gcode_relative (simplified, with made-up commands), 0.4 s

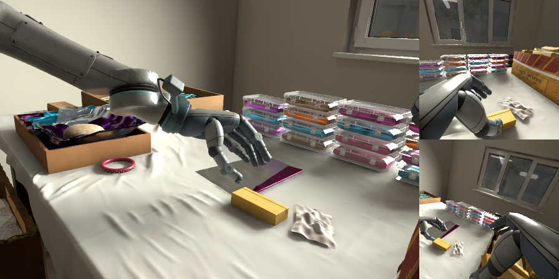R 501 -286 989, 32 38 -87, 95 -10 31, 93, tips 15 -10 122, 21 103 119, 4 105 123, -13 105 119, -28 101 98. L 665 -44 798, 6 -69 -73, -97 13 -20, 56, tips 15 -12 122, 21 -83 123, 4 -83 123, -12 -84 120, -28 -85 106. Camera 236 -291 1001, 75 58 -31, 63 -78 4

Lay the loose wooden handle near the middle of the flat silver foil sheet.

T2 G91 G1 X1.0 Y-7.3 Z-45.4 A0.0 B0.0 C0.0 S56.2
